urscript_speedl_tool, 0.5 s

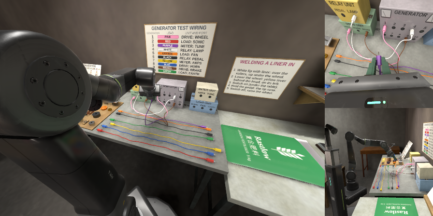R -66 328 590, 0 79 61, 100 1 -2, 15. Base. Head -42 34. Camera 500, 0 57 82, 100 0 0

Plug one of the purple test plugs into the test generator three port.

speedl(in_tool([0.075, 0.164, 0.138, -0.19, 0.00, 0.25]), a=5)
rq_move(255)
set_base([0.000, 0.000, 0.000])
set_head([0.00, 0.00])
